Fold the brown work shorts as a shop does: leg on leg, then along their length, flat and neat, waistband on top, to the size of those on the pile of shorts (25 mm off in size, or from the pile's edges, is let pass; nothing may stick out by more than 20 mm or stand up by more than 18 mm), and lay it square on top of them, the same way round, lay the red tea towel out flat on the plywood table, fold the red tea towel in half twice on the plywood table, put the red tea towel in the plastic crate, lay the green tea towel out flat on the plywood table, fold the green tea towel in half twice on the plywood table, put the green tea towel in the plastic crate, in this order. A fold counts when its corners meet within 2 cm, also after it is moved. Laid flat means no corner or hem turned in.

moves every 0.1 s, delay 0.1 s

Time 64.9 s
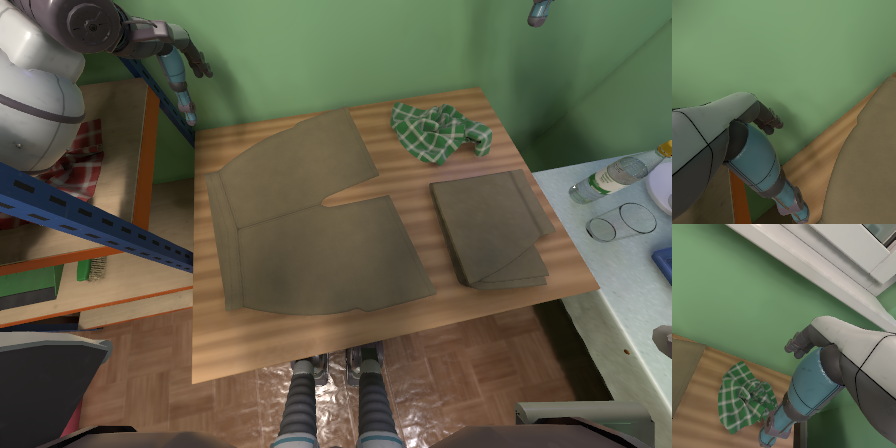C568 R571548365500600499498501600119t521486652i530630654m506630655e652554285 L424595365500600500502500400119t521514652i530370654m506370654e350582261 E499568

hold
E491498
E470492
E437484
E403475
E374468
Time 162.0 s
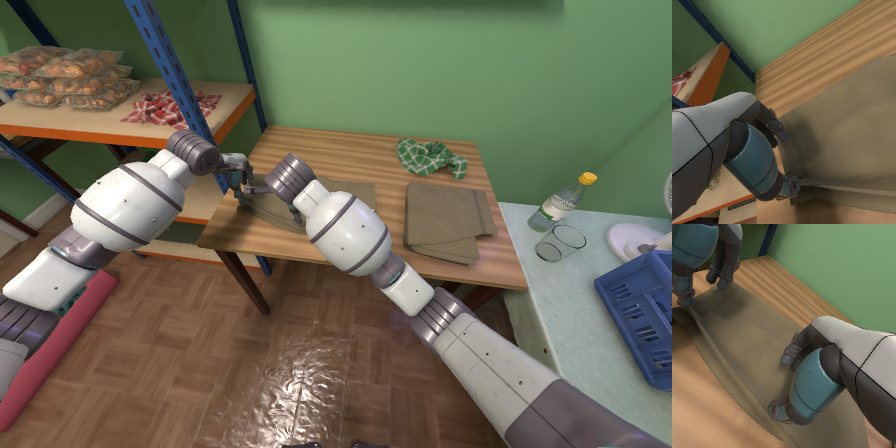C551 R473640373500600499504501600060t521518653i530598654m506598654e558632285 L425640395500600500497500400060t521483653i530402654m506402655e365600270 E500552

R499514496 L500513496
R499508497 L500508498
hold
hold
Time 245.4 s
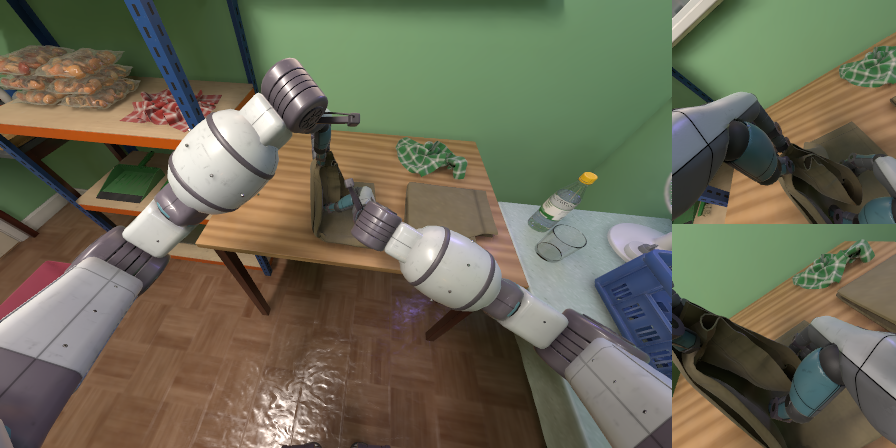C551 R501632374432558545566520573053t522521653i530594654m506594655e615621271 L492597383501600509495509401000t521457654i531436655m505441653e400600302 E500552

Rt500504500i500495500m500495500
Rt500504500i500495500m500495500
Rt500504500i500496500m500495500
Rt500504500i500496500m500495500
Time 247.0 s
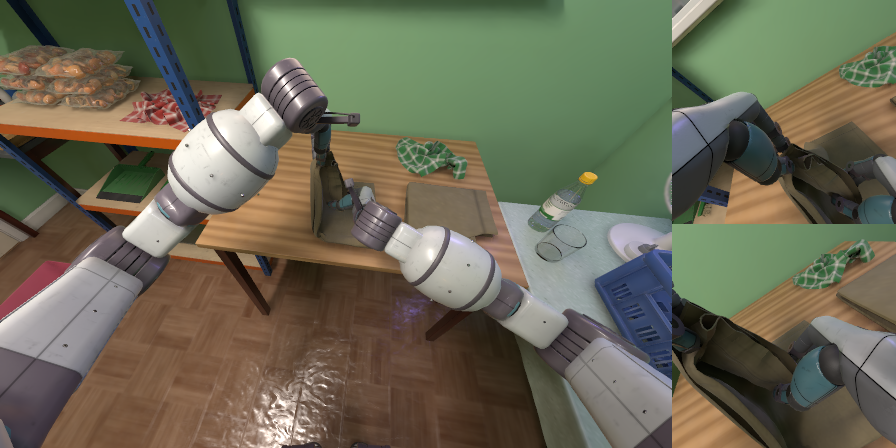C551 R501632374432558545566520573007t522541654i530570655m506567655e615621271 L492597383501600509495509401000t521457654i531436655m505441653e400600302 E500552

Rt500506500i500494500m500495499
Ri500493499
Rt500511497i500492497m501495498
Rt502526491i499483493m501490495
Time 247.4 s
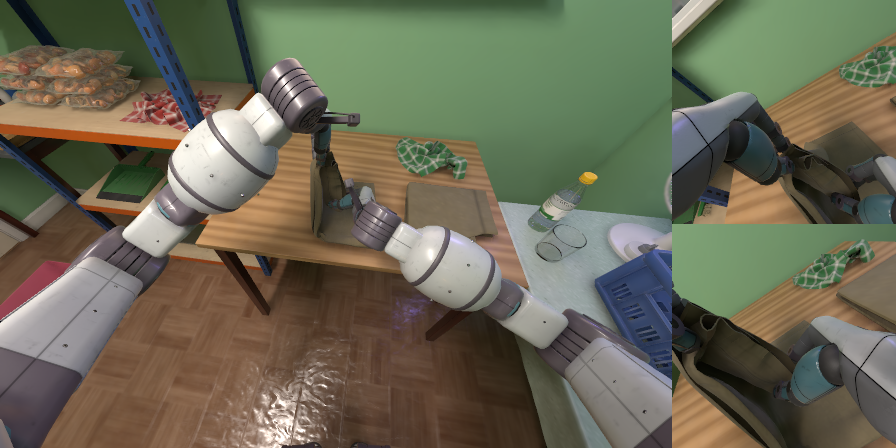C551 R501632374432558545566520573002t522543655i530566656m505564656e615621271 L492597383501600509495509401000t521457654i531436655m505441653e400600302 E500552

Rt504539484i498476489m501486493
Rt504541482i498473488m502485492
hold
Ri498473487
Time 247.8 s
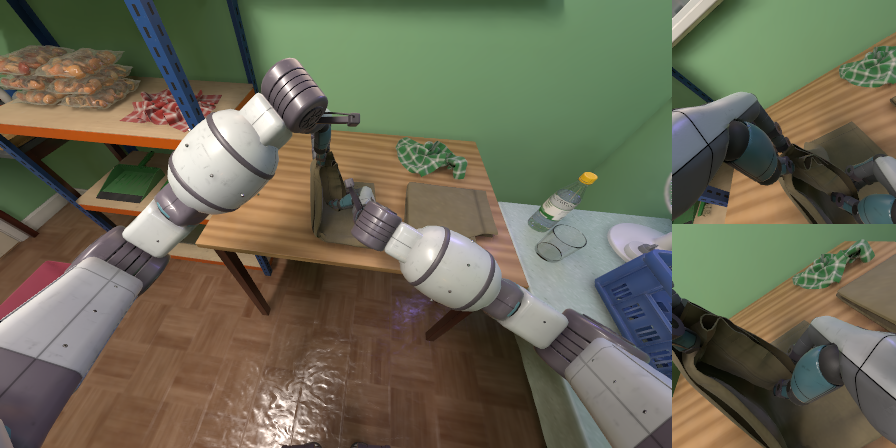C551 R501632374432558545566520573000t523545654i531566656m506561655e615621271 L492597383501600509495509401000t521457654i531436655m505441653e400600302 E500552

Rt502541481
hold
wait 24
R503499501500498498500e506493503
R507497502501495496500e513487504
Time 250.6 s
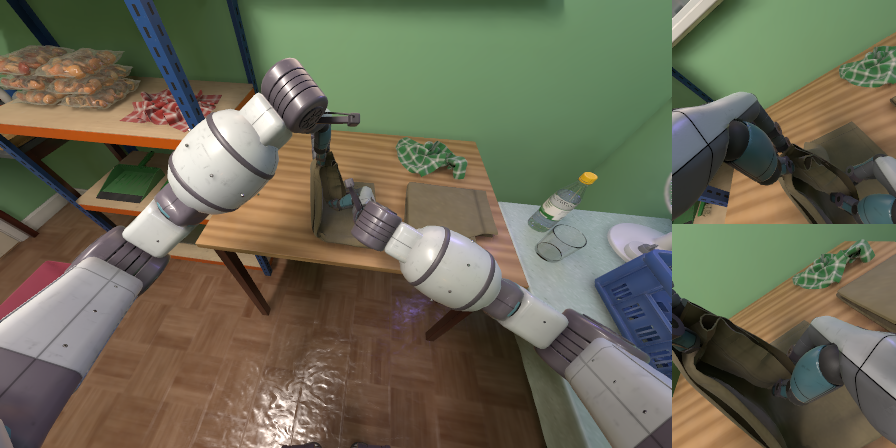C551 R501632374432558545566520573000t524544655i530565655m511562655e615621271 L492597383501600509495509401000t521457654i531436655m505441653e400600302 E500552

R512493504503492494500e519482503
R515492505504490493500e522481502
R515491506504490493500e523478503
R514492506504490493500
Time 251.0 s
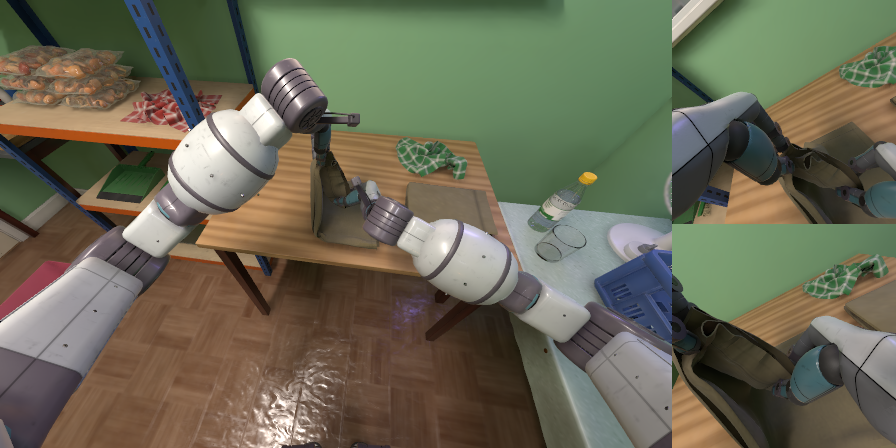C551 R506630375433562540558512580000t524544655i530565655m511562655e622615273 L492597383501600509495509401000t521457654i531436655m505441653e400599302 E500552

R513491506505489492500
R513492506505489492500
R512491507504489493500
R511492507504489493500
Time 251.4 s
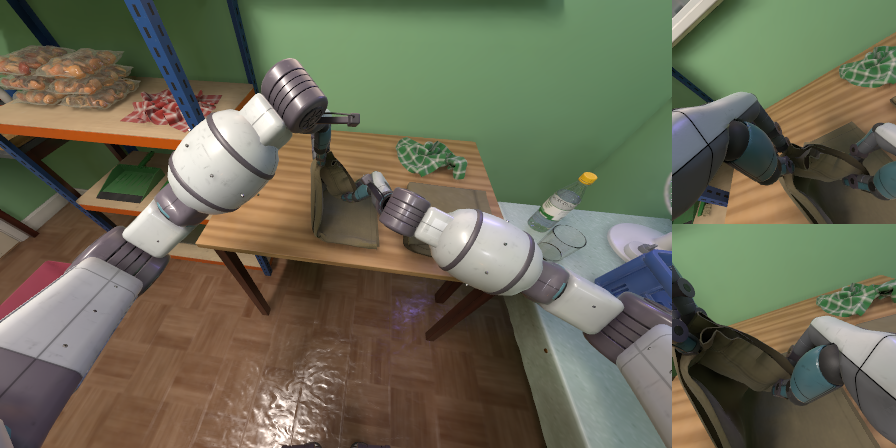C551 R511627378434567534547500589000t524544655i530565655m511562655e630607274 L492597383501600509495509401000t521457654i531436655m505441653e400600302 E500552

R509492507504489493500
R508492507504489492500
R507491508504489492500
R505491508504489493500e510478508
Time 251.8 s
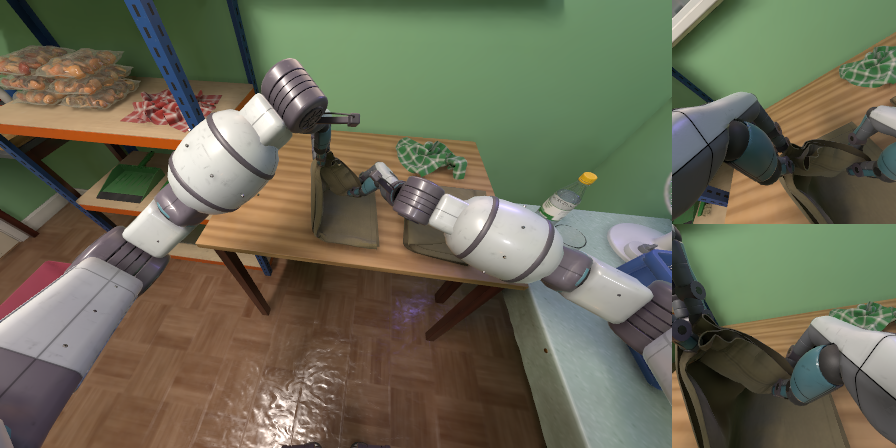C551 R515624381437572528532491594000t524544655i530565655m511562655e636599275 L492597383501600509495509401000t521457654i531436655m505441653e400600302 E500552

R503492509504489493500e508479509
R503492510505489493500e506480509
R501492510505489493500e505481510 L499499500
R501492509504490493500
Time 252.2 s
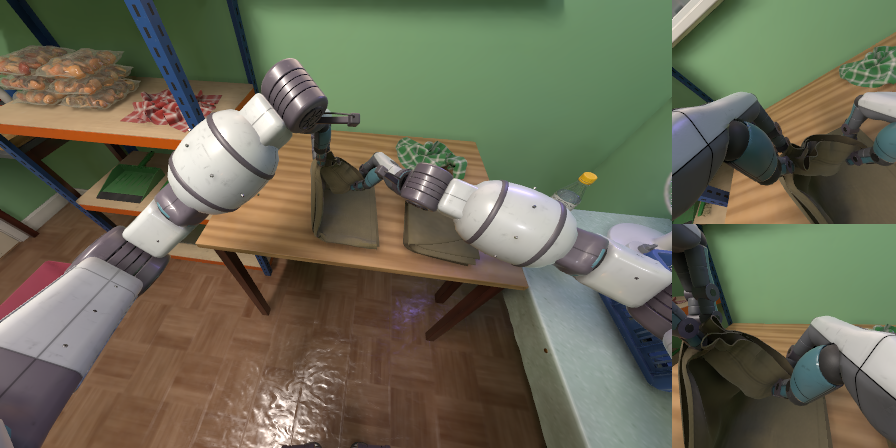C551 R517621384441577523516483597000t524544655i530565655m511562655e639590279 L492597383501600509495509401000t521457654i531436655m505441653e400600302 E500552

R501492510504490492500
R501492510504489492500 L499499500
R500492510504489493500 L499500499
R500493510504489493500 L499500499
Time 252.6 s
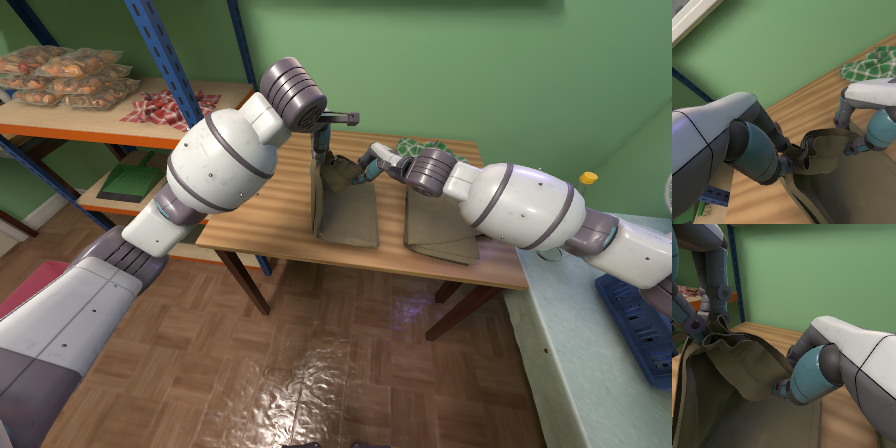C551 R517618388446582520499476597000t525544655i530565655m511562655e640582283 L491596383501600509495509401000t521457654i531436655m505441653e400599302 E500552

R498493510504489493500 L499500499
R498492511504489493500
R498492510504489493500 L498500500
R498493510505490492500e498477513 Le497496500
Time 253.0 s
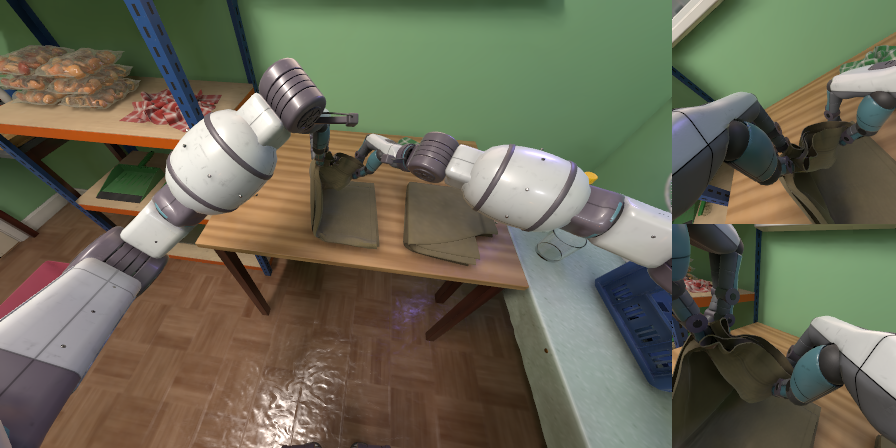C551 R517615392452586517482471594000t525544655i530565655m511562655e640575288 L491597382501600509495509401000t521457654i531436655m505441653e400600302 E500552

R498493510505490492500e497476514 L498499499
R497492510504489492500e496477514
R497493509504489493500e495478513 L499500499
R497492509504489493500e494478513 L499499500
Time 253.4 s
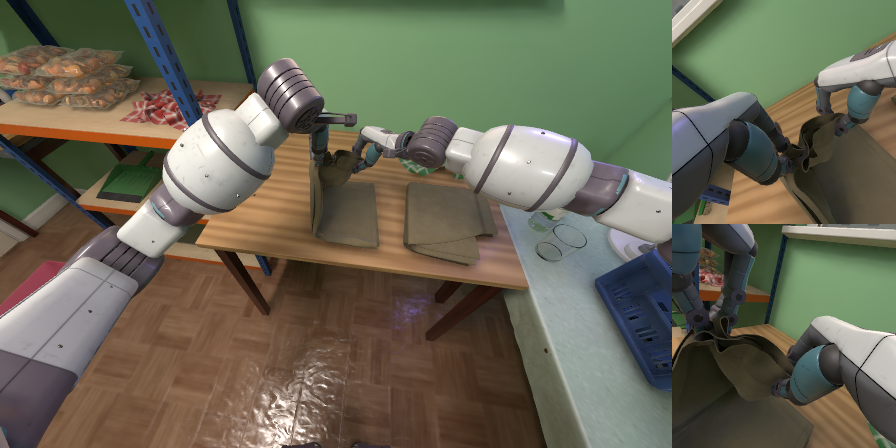C551 R516612396459590516465468588000t525544655i530565655m511562655e639566294 L490597382501600509495509401000t521457654i531436655m505441653e399599302 E500552

R497493509504489493500e493480513 L498500500
R496493508504489492500e493480513
R495493509504489492500e492480513 L498500500
R495492508504489493500e491481513 L498499499
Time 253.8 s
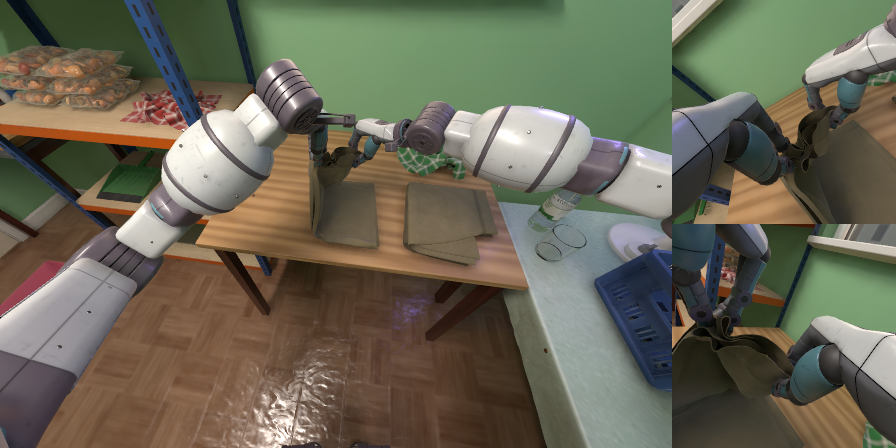C551 R515610400466593516448468579000t525544655i530565655m511562655e636558299 L490597382501600509495509401000t521457654i531436655m505441653e398599302 E500552

R494493508504489493500e491482512 L498499499
R494493508504490493500 L498499500
R493493510504490492500 L498500500501500501500
R492494510504489492500 L497500500
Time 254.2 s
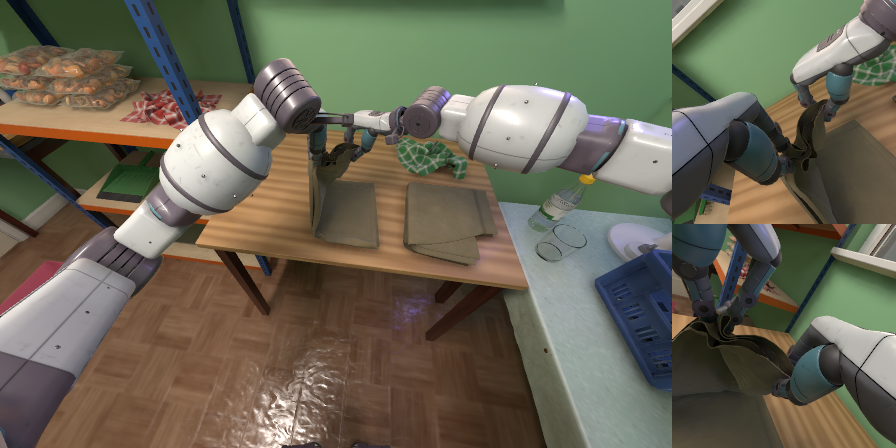C551 R513607403473595517434469569000t525544655i530565655m511562655e632550304 L489596382501600509495510401000t521457654i531436655m505441653e398599301 E500552

R491494510505489492500 L497500499501500500500
R491494509505489493500 L497499500
R489493509504489493500 L498500500501500500500
R489493509504489493500 L498500500
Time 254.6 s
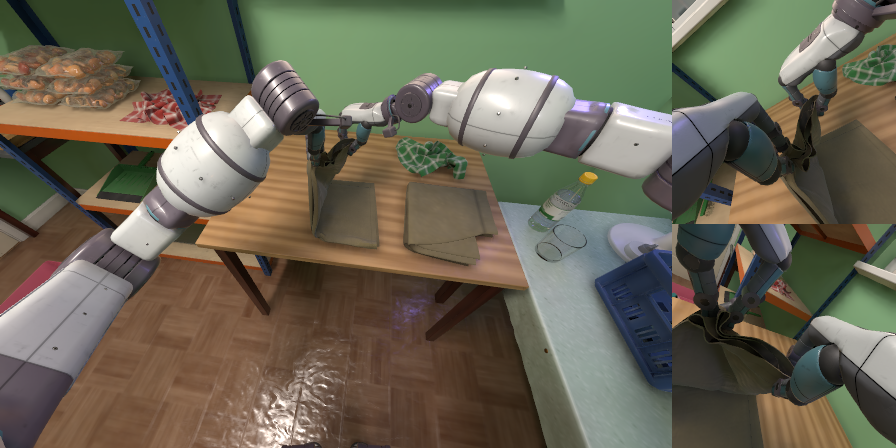C551 R509605407481596519421473556000t525544655i530565655m511562655e626547309 L488597382501599511495511401000t521457654i531436655m505441653e397599301 E500552

R488493509504489492500 L497500499
R488494509504490492500 L497500499501500500500
R486493509505490492500 L497499500
R485494507505489493500e481494512 L497500500
